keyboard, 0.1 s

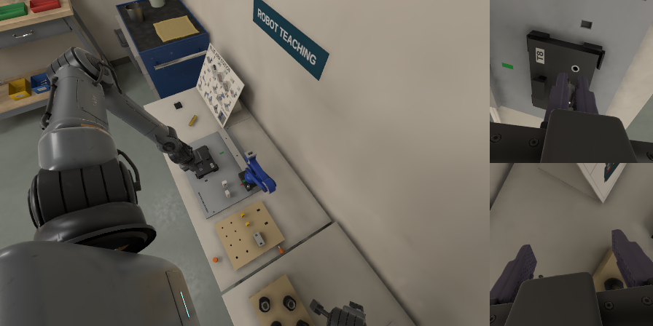R 316 719 -152, 47 86 -18, -36 0 -93, 94. L -227 844 443, 12 97 23, -88 21 -44, 11. Base. Head 61 61. Camera 1693, 0 88 48, 100 0 0

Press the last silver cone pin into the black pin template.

L> f4 w3 k1 e3 j3 x11
